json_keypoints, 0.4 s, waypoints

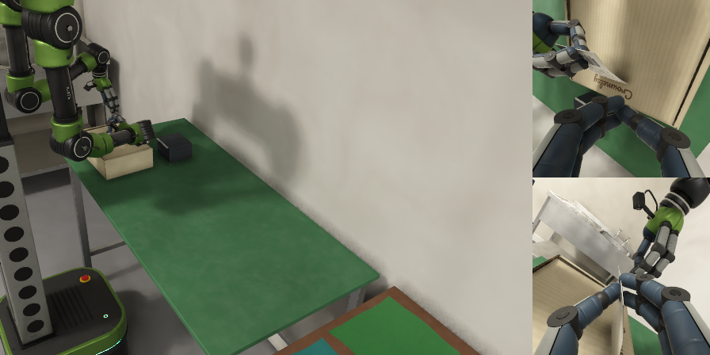R 350 149 174, 3 100 0, 69 -2 72, 0, tips 0 -7 144, 12 6 146, -12 4 146. L 391 241 189, 15 -51 -85, -9 85 -52, 0, tips 0 4 145, 12 -5 146, -12 -6 146. Base. Camera -262 -1655 1071, 54 66 -52, 81 -58 9
{"right": {"points": [347.0, 29.5, 173.7, 343.2, 149.7, 166.9, 357.1, 149.3, 181.3], "thumb": [0.0, -7.2, 144.5], "index": [11.5, 6.1, 146.0], "middle": [-11.5, 4.0, 145.9]}, "left": {"points": [372.7, 301.4, 291.1, 389.6, 249.3, 183.9, 391.4, 232.3, 194.3], "thumb": [0.0, 3.6, 144.6], "index": [11.5, -5.0, 146.3], "middle": [-11.5, -5.9, 146.1]}, "base": [0.0, 0.0, 0.000]}

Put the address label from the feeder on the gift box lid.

{"right": {"points": [339.4, 29.3, 166.5, 335.7, 149.5, 159.5, 349.6, 149.1, 173.9], "thumb": [0.0, 5.9, 138.4], "index": [11.5, -4.6, 141.3], "middle": [-11.5, -7.2, 140.9]}, "left": {"points": [377.8, 298.1, 280.4, 389.9, 244.6, 173.2, 392.2, 227.4, 184.0], "thumb": [0.0, 1.4, 143.6], "index": [11.5, -2.9, 145.3], "middle": [-11.5, -4.7, 145.7]}, "base": [0.2, -0.1, 0.000]}
